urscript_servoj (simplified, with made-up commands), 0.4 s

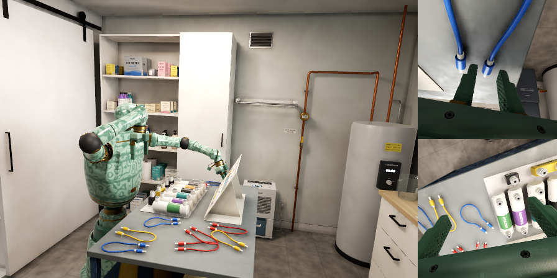R joints 131 54 -79 122 -108 141 -159, 344 -227 306, 0 0 -100, 0 100 0, 110. L joints 90 47 -87 72 93 -64 36, 687 342 31, 49 -8 -87, 16 99 0, 29. Torso joints 273. Base. Camera 1085 -1408 642, -29 94 -17, 95 30 4
right: servoj([2.2921, 0.9492, -1.3730, 2.1299, -1.8858, 2.4608, -2.7694])
right: rq_move(0)
left: servoj([1.5631, 0.8241, -1.5189, 1.2486, 1.6241, -1.1182, 0.6299])
left: rq_move(188)
set_torso([0.273])
set_base([0.000, 0.000, 0.0000])

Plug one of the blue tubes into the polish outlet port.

left: servoj([1.5534, 0.8078, -1.5586, 1.2178, 1.6129, -1.0573, 0.6085])
set_base([0.000, 0.000, -0.0001])
